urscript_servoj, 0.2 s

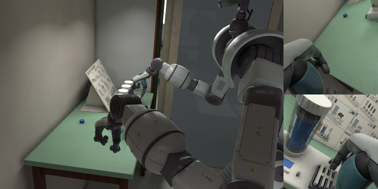R joints 17 40 21 110 46 -76 -4, 594 -545 83, 3 1 -100, 100 4 3, 29, tips 22 23 153, 22 90 154, 9 56 79. L joints 36 60 -24 129 55 -67 15, 562 251 134, 0 0 -100, -85 53 0, 18, tips 24 -31 133, 25 -86 136, 9 -54 93. Torso joints 496. Base. Camera 315 1028 663, 15 -93 -34, -98 -18 6
servoj([0.2929, 0.6996, 0.3640, 1.9167, 0.8104, -1.3259, -0.0722]) # right
rq_move(192) # right
set_thumb([0.022, 0.023, 0.153]) # right
set_index([0.022, 0.090, 0.154]) # right
set_middle([0.009, 0.056, 0.079]) # right
servoj([0.6314, 1.0545, -0.4153, 2.2517, 0.9544, -1.1702, 0.2594]) # left
rq_move(216) # left
set_thumb([0.024, -0.031, 0.133]) # left
set_index([0.025, -0.086, 0.136]) # left
set_middle([0.009, -0.054, 0.093]) # left
set_torso([0.496])
set_base([0.000, 0.000, 0.0000])

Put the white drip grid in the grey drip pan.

servoj([0.2954, 0.6979, 0.3591, 1.9114, 0.8075, -1.3211, -0.0736]) # right
rq_move(225) # right
set_thumb([0.022, 0.035, 0.152]) # right
set_index([0.023, 0.080, 0.153]) # right
set_index([0.025, -0.085, 0.135]) # left
set_base([0.000, 0.000, 0.0004])
